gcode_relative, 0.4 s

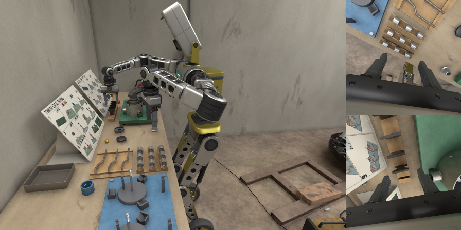R 533 -218 113, -1 0 -100, -100 1 1, 62. L 290 310 205, 0 0 -100, 28 -96 0, 71. Base. Camera 321 1098 571, -14 -91 -40, -99 15 1

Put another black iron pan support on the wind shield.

T1 G91 G1 X5.3 Y2.7 Z-12.4 A-0.2 B-0.1 C0.0 S61.9
